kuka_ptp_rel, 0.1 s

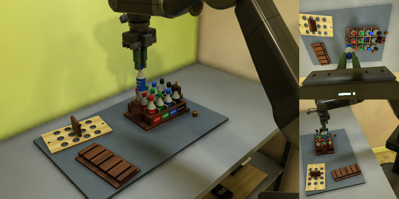R joints 41 50 44 0 86 1, 510 -479 253, 0 0 -100, -67 -75 0, 16. Torso joints 507. Base. Camera 396 431 621, 8 -87 -48, -100 -8 -2

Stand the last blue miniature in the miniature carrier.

PTP_REL {A1 2.05, A2 0.72, A3 -1.82, A4 0.00, A5 1.09, A6 -2.05}
GRIP(9.2)
